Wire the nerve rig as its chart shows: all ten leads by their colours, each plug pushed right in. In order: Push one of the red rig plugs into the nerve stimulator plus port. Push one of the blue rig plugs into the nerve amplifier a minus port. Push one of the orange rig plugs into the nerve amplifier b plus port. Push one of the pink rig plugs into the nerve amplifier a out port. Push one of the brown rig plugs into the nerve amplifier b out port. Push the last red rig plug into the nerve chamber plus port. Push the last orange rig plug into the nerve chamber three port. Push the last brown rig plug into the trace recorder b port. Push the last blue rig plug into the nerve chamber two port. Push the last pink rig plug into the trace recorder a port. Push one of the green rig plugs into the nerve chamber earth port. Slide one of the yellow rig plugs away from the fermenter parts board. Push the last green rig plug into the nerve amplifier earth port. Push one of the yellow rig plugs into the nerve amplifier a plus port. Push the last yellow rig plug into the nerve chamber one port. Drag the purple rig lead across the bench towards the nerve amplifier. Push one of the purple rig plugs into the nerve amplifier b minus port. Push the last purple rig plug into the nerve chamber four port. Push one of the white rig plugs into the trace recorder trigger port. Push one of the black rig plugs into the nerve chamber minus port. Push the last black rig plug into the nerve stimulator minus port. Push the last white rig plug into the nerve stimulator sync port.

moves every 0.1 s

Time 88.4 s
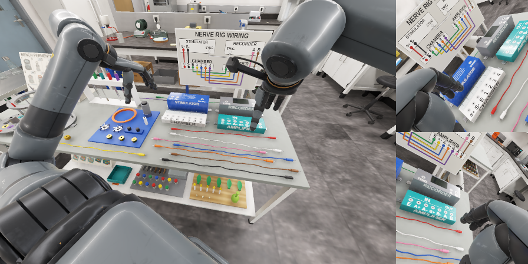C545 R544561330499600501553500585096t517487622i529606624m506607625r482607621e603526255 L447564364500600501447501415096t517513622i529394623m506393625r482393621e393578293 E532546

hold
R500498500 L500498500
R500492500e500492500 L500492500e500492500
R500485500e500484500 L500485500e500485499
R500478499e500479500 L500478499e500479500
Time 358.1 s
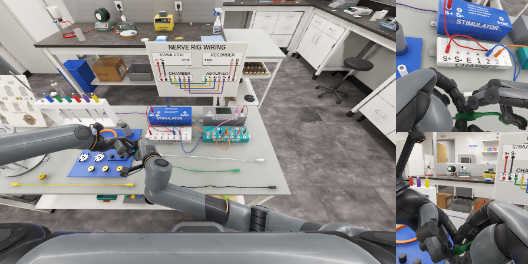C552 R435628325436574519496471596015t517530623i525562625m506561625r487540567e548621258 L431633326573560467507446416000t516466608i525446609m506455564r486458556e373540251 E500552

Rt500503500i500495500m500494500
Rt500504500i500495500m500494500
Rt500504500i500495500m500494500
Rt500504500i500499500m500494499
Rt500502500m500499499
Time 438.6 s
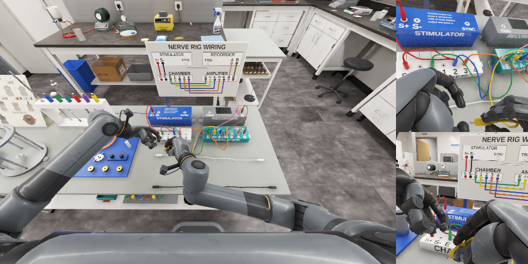C552 R468627327440575528508471595000t515542624i525561625m506555624r486543556e579616261 L455626333568562461500447415009t517472608i526436609m506457575r487460566e385594247 E500552

R496499514501496493500 L474501501507498514500
R494499523501495489500 L471501502508498515500
R492499531501493486500e489484538 L471501502508498516500
R491499534501492484500e488480542 L471502502508498516500
R491498534501492484500t504524490i499485495e485478540 L471502502508498516500
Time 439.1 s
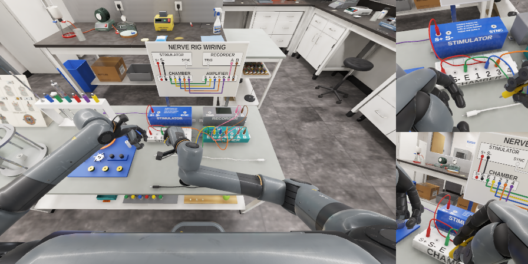C552 R465627340455586523491470595000t515542624i525561625m506555623r486543556e574610277 L438628334547585475517463409009t517472608i526436609m506457575r487460566e380586241 E500552

R491498533501493484500t505527488i499484494m500490495e484478536 L471502501508498516500
R491498533502493484500t505529486i499482493m500489494e482476533 L472502501508497516500
R491499533501492484500t505530485i498481492m500488494 L472502501508497516500
R491500533501492484500t505527487i499482493m500492496 L472502502508498516500
R490503533501492484500t505529486i498480492m500493497 L472503502507498516500
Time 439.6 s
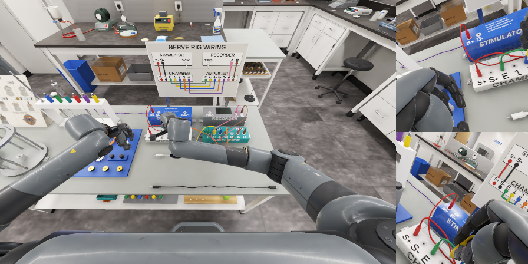C552 R461627356477595520471474592000t515543623i525561626m506552622r486543556e564597295 L423629335523597489529482406009t517472608i526436609m506457575r487460566e377581236 E500552

R491509532502493485500 L472503501507498515500
R493523524502494488500 L477502501506498512500
R496537514501496493500e483498503 L484501501505499509500
R499537506500498497500 L492501500503499505500
R501529501
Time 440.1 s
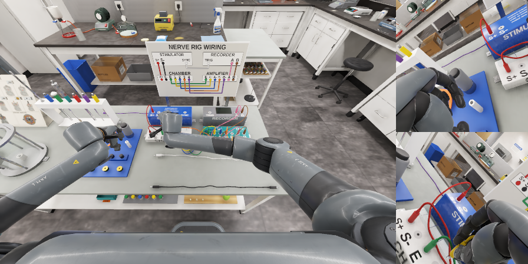C552 R458640369496598520456480588000t515544623i525561626m506552622r486543556e554592300 L410630337500600500534500406009t517472608i526436609m506457575r487460566e377580232 E500552

R500517499m500491495
hold
hold
hold
R500501499500500501500
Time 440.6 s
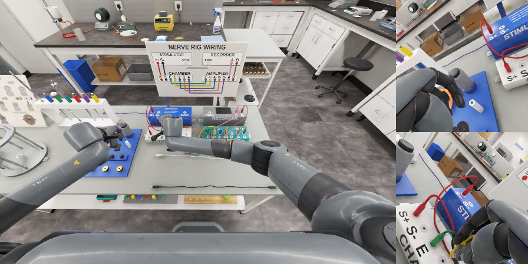C552 R458644369495598520456480588000t515543623i525561626m506552622r486543556e553594299 L410630337500600500534500406009t517472608i526436609m506457575r487460566e377580232 E500552

R501503497499500503500
R501504496498500503500
R500505498499500502500
R500505501
R500506502
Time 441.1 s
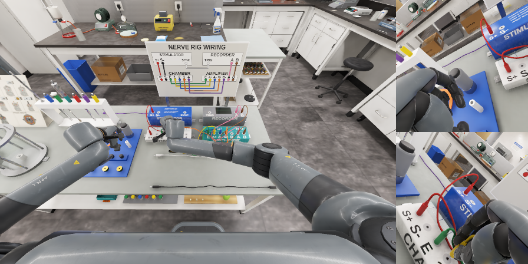C552 R458646368492598519457479588000t515543623i525561626m506552622r486543556e554595297 L410630337500600500534500406009t517472608i526436609m506457575r487460566e377580232 E500552

R500506502
R500506500
R500507499499500500500
hold
hold
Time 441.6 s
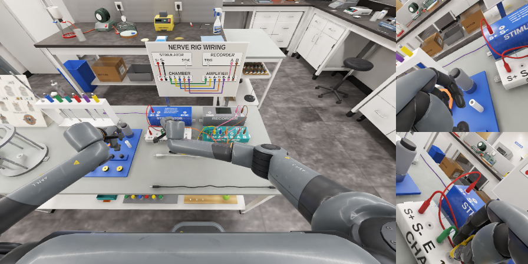C552 R458648369491598519457480588000t515544623i525561626m506552622r486543556e553596297 L410630337500600500534500406009t517472608i526436609m506457575r487460566e377580232 E500552

L500500501
hold
R501504500
R502506500
R502508500
R502511500
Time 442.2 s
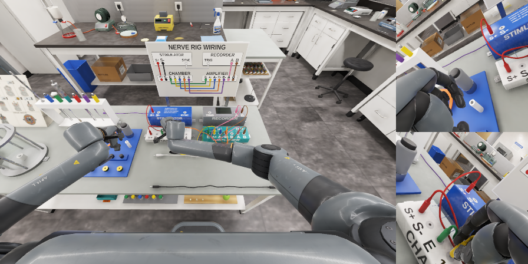C552 R458649369491598519457479588000t515544623i525561626m506552622r486543556e553596297 L410630337500600500534500406009t517472608i526436609m506457575r487460566e377580232 E500552

R502511499
R503513499
R504515500
R504517500
R504518500
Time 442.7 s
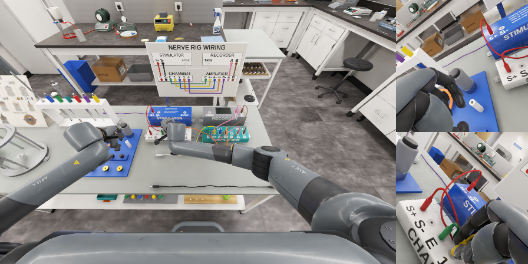C552 R458650369490598520457478587000t515545623i525562626m506552622r486543556e553597297 L410630337500600500534500406009t517472608i526436609m506457575r487460566e377580233 E500552

R503519501
R502519501
hold
hold
R505518500500501504500
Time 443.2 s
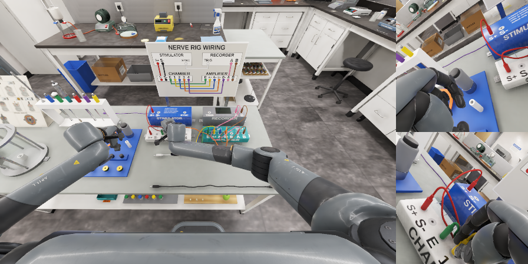C552 R458651369490597520457478587000t516546623i525563626m506552622r486543556e553597297 L410630337500600500534500406009t517472608i526436609m506457575r487460566e377580233 E500552

R507519500501500509500
R507518502495500506500e508503497
R505517506489500499500
R501515507488500493500
R499513506490501490500
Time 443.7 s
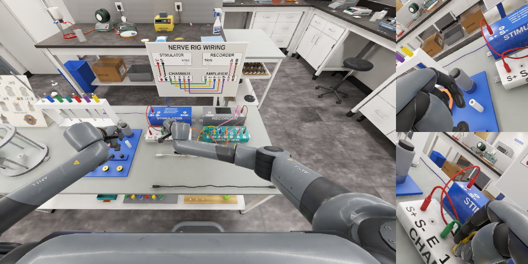C552 R458652369484598513458481589000t516547622i525563626m506552622r486543555e555596298 L410630337500600500534500406009t517472608i526436609m506457575r487460566e377580233 E500552

R500514505493501492500
R501514504496500495500
hold
hold
hold
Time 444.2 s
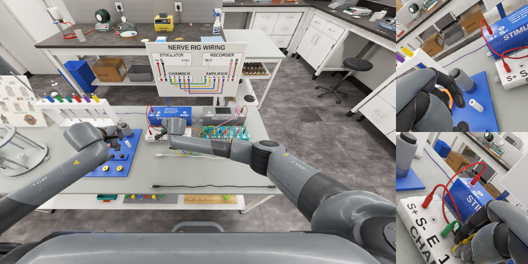C552 R458652370490599508457488589000t516546623i525563626m506551621r486543555e551594300 L410629337500600500534500406009t517472608i526436609m506457575r487460566e376580233 E500552

R502515500505501498500
R502516497510501498500
R502517497507500499500
hold
R502516500
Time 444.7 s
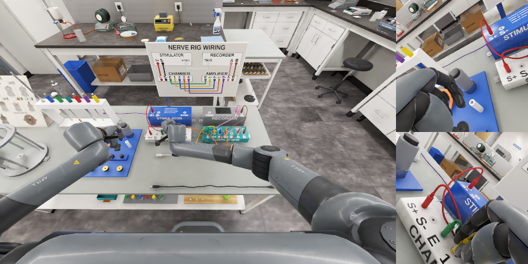C552 R458652369490597520457478587000t516547623i525563626m506552622r486543556e553597297 L410630337500600500534500406009t517472608i526436609m506457575r487460566e377580233 E500552

hold
hold
R502509501t504522489i498481493m500494497r500499502 L498501504500501500500t500501499i500501499
R502504501t502505496i499491496m500503500r500499505 L497500507501502500500t501498499i500504498m500500499r500500499
R501503501t501485500i500501498m500513502r500499507 L495498509502502501500t500499500i500501500m500499500r500500501
R501501500t500479501i500505499m500516503r500498509 L495496509502502501500t500499500i500502500r500499500
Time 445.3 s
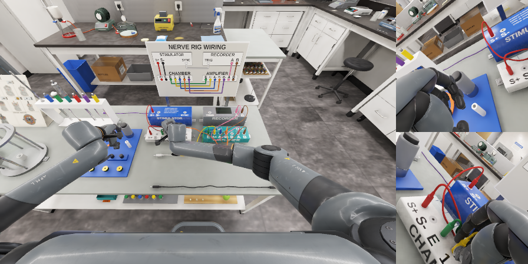C552 R459652368491598519457479588004t517540622i525566625m506555621r487542561e554596296 L409629339499600502531502405007t517471607i525438608m506456575r487460567e377579232 E500552

R501491500t500479502m500518504r500498509 L495495509502503500500t501495498i500505498m500500498r500500498
R500479500501500500500t500489501i500503500m500516503r500499507e506491507 L495495509503503500500t500499500i500499500m500500501r500500501
R500464497m500508501e511488509 L495496509503503501500m500500501r500500501
R504454491i500501500m500499500r500500499e516488509 L494496509503503501500t499502501r500500501
R512453484500501500500i500499500e523489506 L495495509503503500500
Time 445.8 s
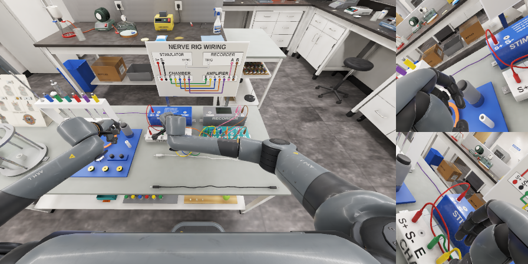C552 R460635365491598520457478588030t517525623i526570625m506571625r487540568e559592299 L406626344499600507526507404007t517470607i525437609m506456575r487460567e377578233 E500552

R522459480m500496500 L496495508503502500500
R535471482500502500500m500498500 L496495508503502501500
R546482486500503500500 L495496509503503501500
R552490489501503500500e547498485 L495495509503503501500
R553493492502503500500e548496481 L495495509503503500500
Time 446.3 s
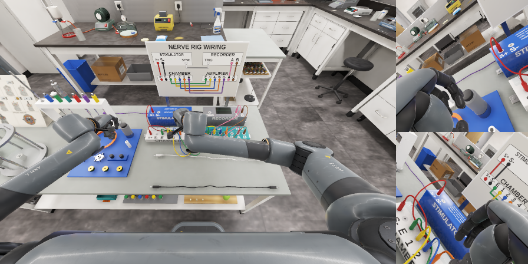C552 R482623357491597522461476589028t517525623i526569625m506569625r487540567e579590296 L403623349498599512521512403007t517470607i525437609m506456575r487460567e376577234 E500552

R553494492502503500500e547494477 L495496509503503500500
R553494492502503501500e546492474 L495496509503503501500
R554495493503504501500e545489471 L495496508503503501500
R554495493503504501500 L495495508503502501500
R553494492502503500500 L495495509503502500500
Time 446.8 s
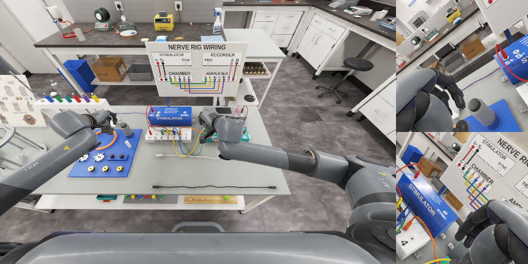C552 R510620353490596528467470590028t517525623i526569625m506569625r487540567e604586281 L401621354498598518516518403007t517470607i525437609m506456575r487460567e376577235 E500552

R553494492502503500500 L495496508503503500500
R553494493502503501500 L494496509503503501500
R553495494502503501500e532468463 L494495509503503501500
R552495498503503501500e526465466 L495495509503503500500
R552495502503504501500 L495495509503503500500
